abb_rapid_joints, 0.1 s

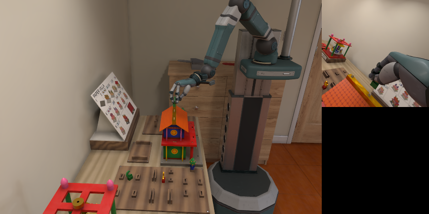R joints 56 44 115 -47 15, 427 -514 297, 43 -36 -83, 29 -81 50, 0, tips 11 45 123, 21 44 123, 5 57 126. Torso joints 789. Base. Camera 1473 -520 745, -91 -6 -42, -6 100 -1
MoveAbsJ [56.3,43.7,114.8,-47.3,14.8], vmax, fine, tool0;
g_MoveTo 0.0;
Set_thumb [11.4,44.8,122.7];
Set_index [21.2,43.5,123.0];
Set_middle [5.0,57.4,126.3];
Set_torso [788.7];
Set_base [0.0,0.0,0.0];

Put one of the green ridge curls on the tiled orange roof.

MoveAbsJ [56.4,43.5,115.0,-47.5,14.6], vmax, fine, tool0;
Set_thumb [15.5,59.0,116.7];
Set_index [19.8,37.3,119.9];
Set_middle [5.1,44.6,119.5];
Set_base [40.3,0.0,0.0];
